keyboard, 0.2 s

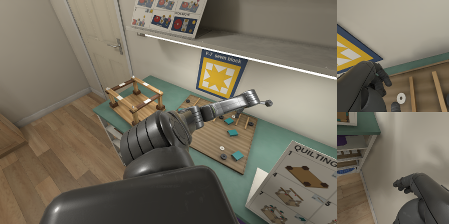R 352 417 -397, -26 97 0, 97 26 2, 96, tips 15 -12 123, 21 106 124, 4 106 125, -13 107 122, -28 104 102. L 403 585 594, 0 100 1, -19 1 -98, 19, tips 17 -23 107, 17 -71 108, 6 -44 74, -10 -40 66, -21 -40 59. Base. Head 79 44. Camera 621, 0 69 72, 100 0 0

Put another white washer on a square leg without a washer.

L> f3
